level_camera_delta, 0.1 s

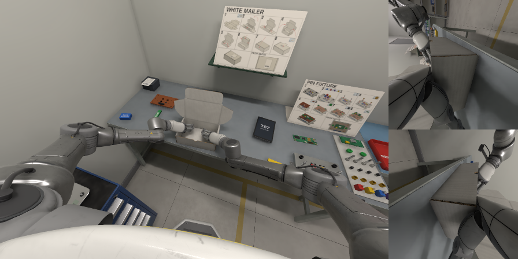R 150 720 532, 33 62 71, -92 4 39, 104, tips 6 -38 116, 25 142 112, 6 141 114, -12 142 110. L -76 717 616, 19 63 76, -96 -4 28, 103, tips 9 9 133, 25 -109 136, 7 -112 135, -11 -113 132. Base. Head 10 50. Camera 1551, 0 77 64, 100 0 0

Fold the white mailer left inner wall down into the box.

R499485497501501500500t500501500i500496504m500496504r500496504 L497488496501500500501t500502500i500497499m500500500r500500500 B500500500 E500500
